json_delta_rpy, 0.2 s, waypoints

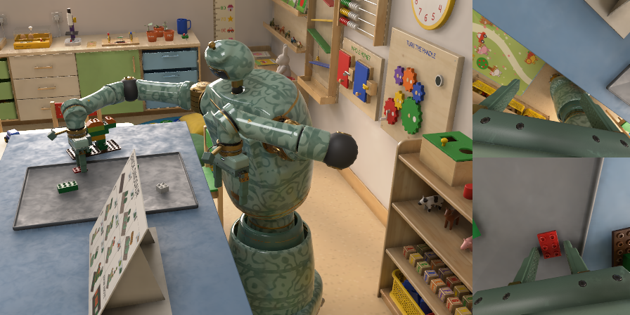R 575 -383 20, 0 1 -100, -10 -100 -1, 45. L 393 299 163, 0 0 -100, 0 -100 0, 110. Base. Camera 1141 1390 893, -52 -74 -43, -82 58 0

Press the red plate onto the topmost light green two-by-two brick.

{"right": {"position": {"x": -0.4, "y": -0.2, "z": 0.3}, "grip": 0.03}, "base": {"forward": 0.0, "left": -0.1, "turn_left": 0.0}}
